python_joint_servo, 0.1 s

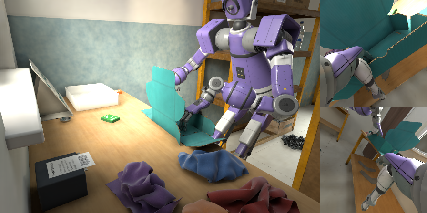R joints -1 52 1 103 113 -45 -89, 331 -258 698, 18 31 -93, 47 81 36, 96, tips 14 -27 115, 21 119 116, 4 120 117, -13 121 113. L joints 46 30 -50 123 3 -83 51, 437 67 752, 4 0 -100, -99 10 -4, 96, tips 15 20 118, 21 -103 125, 4 -110 123, -13 -98 122. Torso joints 383. Base. Camera 1041 740 1155, -50 -80 -33, -85 53 2
right.servo_j([-0.018, 0.911, 0.012, 1.806, 1.977, -0.780, -1.552])
right.gripper.move(0.096)
right.move_thumb(0.014, -0.027, 0.115)
right.move_index(0.021, 0.119, 0.116)
right.move_middle(0.004, 0.120, 0.117)
right.move_ring(-0.013, 0.121, 0.113)
left.servo_j([0.811, 0.524, -0.870, 2.140, 0.044, -1.444, 0.893])
left.gripper.move(0.096)
left.move_thumb(0.015, 0.020, 0.118)
left.move_index(0.021, -0.103, 0.125)
left.move_middle(0.004, -0.110, 0.123)
left.move_ring(-0.013, -0.098, 0.122)
torso.move(0.383)
base.move(0.000, 0.000, 0.000)

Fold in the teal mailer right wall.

right.servo_j([0.027, 0.752, 0.043, 1.643, 2.094, -0.908, -1.785])
right.move_thumb(0.015, -0.034, 0.109)
right.move_index(0.021, 0.128, 0.109)
right.move_middle(0.004, 0.127, 0.111)
right.move_ring(-0.013, 0.128, 0.107)
left.servo_j([0.820, 0.517, -0.867, 2.105, 0.095, -1.456, 0.878])
left.move_index(0.021, -0.099, 0.126)
left.move_middle(0.004, -0.105, 0.125)
